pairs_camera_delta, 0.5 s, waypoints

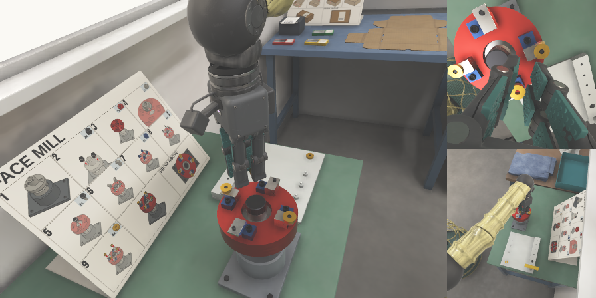R 35 31 459, 14 78 61, -38 -53 76, 17. Base. Camera 522, -14 -78 -61

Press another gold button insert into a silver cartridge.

position x=-39 y=+57 z=-65 rotation rx=-1.4 ry=-7.6 rz=-5.5 grip=-17 | base forward=+0 left=+0 turn_left=+0.0
